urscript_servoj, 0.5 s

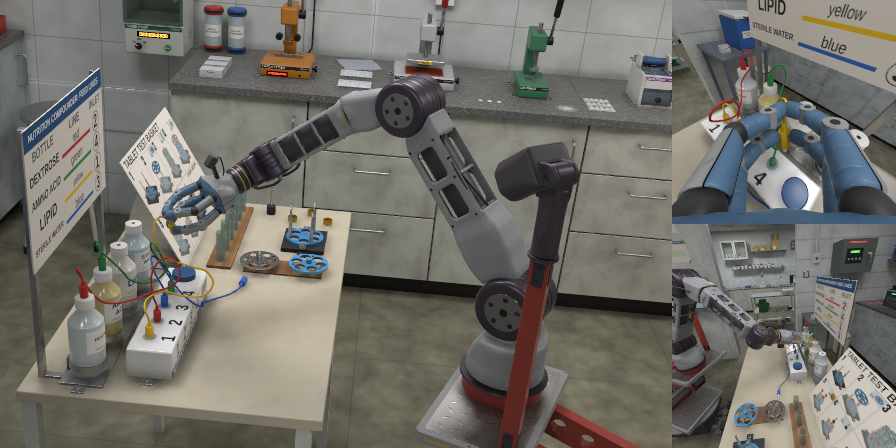R joints 6 34 94 85 59 -38, 1009 139 228, 45 81 -38, 89 -45 11, 0, tips 18 -3 146, 18 7 147, -18 13 146, -18 -12 145. Torso joints 330. Base. Camera -1 1514 1025, 38 -82 -42, -89 -45 7
servoj([0.1079, 0.5902, 1.6351, 1.4787, 1.0263, -0.6658])
rq_move(255)
set_thumb([0.018, -0.003, 0.146])
set_index([0.018, 0.007, 0.147])
set_middle([-0.018, 0.013, 0.146])
set_ring([-0.018, -0.012, 0.145])
set_torso([0.330])
set_base([0.000, 0.000, 0.0000])

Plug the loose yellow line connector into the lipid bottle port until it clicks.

servoj([0.0251, 0.7761, 1.5631, 1.9952, 1.1164, -0.8512])
set_thumb([0.018, 0.022, 0.130])
set_index([0.018, -0.029, 0.122])
set_middle([-0.018, -0.021, 0.126])
set_ring([-0.018, 0.020, 0.126])
